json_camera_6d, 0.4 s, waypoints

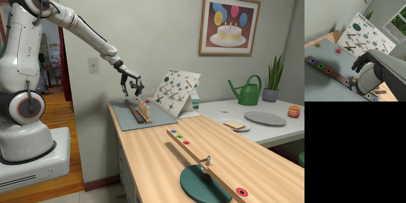R -136 -54 1049, -1 96 28, 94 -9 32, 44, tips 21 34 176, 34 99 178, 9 99 178, -14 57 93, -30 55 84. Base. Camera 367, 1 -96 -28
{"arm": {"position": [-0.136, -0.054, 1.049], "rotation": [-0.331, -0.262, 0.907, 0.944, -0.086, 0.319], "gripper": 0.044, "thumb": [0.021, 0.034, 0.176], "index": [0.034, 0.099, 0.178], "middle": [0.009, 0.099, 0.178], "ring": [-0.014, 0.057, 0.093], "little": [-0.030, 0.055, 0.084]}, "base": [0.000, 0.000, 0.000]}

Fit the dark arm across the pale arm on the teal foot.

{"arm": {"position": [-0.148, -0.014, 1.089], "rotation": [-0.334, -0.271, 0.903, 0.943, -0.088, 0.322], "gripper": 0.044, "thumb": [0.021, 0.033, 0.176], "index": [0.034, 0.099, 0.178], "middle": [0.009, 0.099, 0.178], "ring": [-0.014, 0.057, 0.093], "little": [-0.030, 0.056, 0.083]}, "base": [0.000, 0.000, -0.001]}
